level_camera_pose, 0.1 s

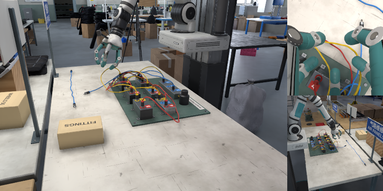R -183 285 1067, -30 85 -43, 3 46 89, 56, tips 0 -36 146, 34 -11 146, 21 29 147, -21 29 146, -34 -11 146. Base. Camera 437, 0 39 92, 100 0 0
R454571517470585457503546589056t500500500i500500500m500500500r500500500l500500500 B500500500

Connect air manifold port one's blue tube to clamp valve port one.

R448575519468582453517554583057
